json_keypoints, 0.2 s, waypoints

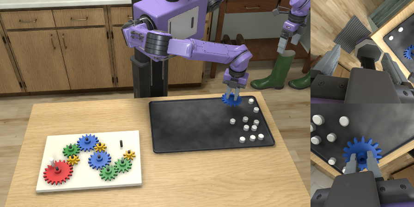R 504 -56 958, 1 0 -100, -90 -43 -1, 23. L 557 212 1125, 0 0 -100, 0 -100 0, 94. Base. Camera 1094 -1007 1912, -55 48 -68, 66 75 -1
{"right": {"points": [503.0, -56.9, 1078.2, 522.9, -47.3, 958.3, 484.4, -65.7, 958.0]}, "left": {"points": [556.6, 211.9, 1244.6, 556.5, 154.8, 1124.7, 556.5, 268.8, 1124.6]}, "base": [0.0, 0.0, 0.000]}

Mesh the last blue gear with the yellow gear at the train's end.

{"right": {"points": [482.1, -157.0, 1108.2, 491.4, -152.7, 988.2, 473.3, -161.7, 988.2]}, "left": {"points": [556.8, 211.8, 1244.4, 556.9, 154.8, 1124.4, 556.9, 268.8, 1124.4]}, "base": [0.0, 0.1, 0.000]}
